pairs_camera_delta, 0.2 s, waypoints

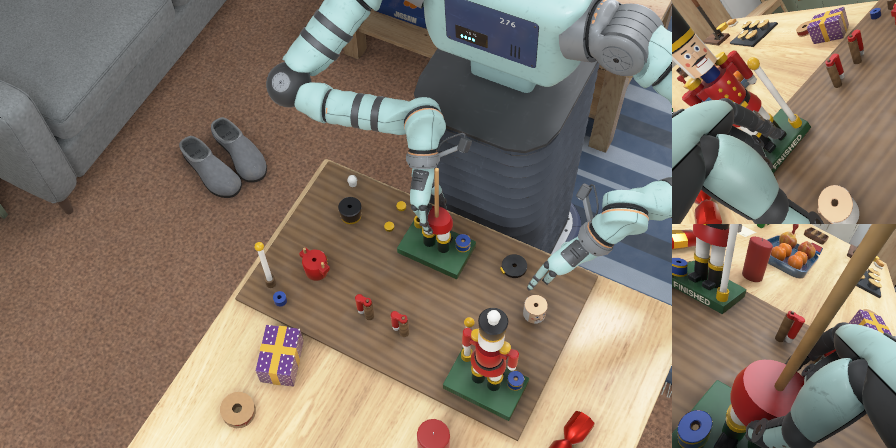R 199 -11 1885, 41 63 66, -51 76 -40, 29, tips 13 11 104, 13 68 105, 5 38 53. L 396 87 1752, -8 33 94, 76 -59 27, 61, tips 13 11 103, 13 -89 104, 5 -36 63. Base. Camera 1755, -9 -51 -85

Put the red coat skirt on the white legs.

R: position x=+0 y=+0 z=+1 rotation rx=+0.1 ry=+0.0 rz=+0.0 grip=-14 thumb thumb_x=+0 thumb_y=+0 thumb_z=+0 index index_x=+0 index_y=+0 index_z=+0 middle middle_x=+0 middle_y=+0 middle_z=+0 | L: position x=-3 y=+4 z=+8 rotation rx=-0.5 ry=-3.3 rz=-3.9 grip=-12 thumb thumb_x=+0 thumb_y=-8 thumb_z=+1 index index_x=+0 index_y=+8 index_z=+1 middle middle_x=+0 middle_y=+0 middle_z=-1 | base forward=+0 left=+0 turn_left=+0.0
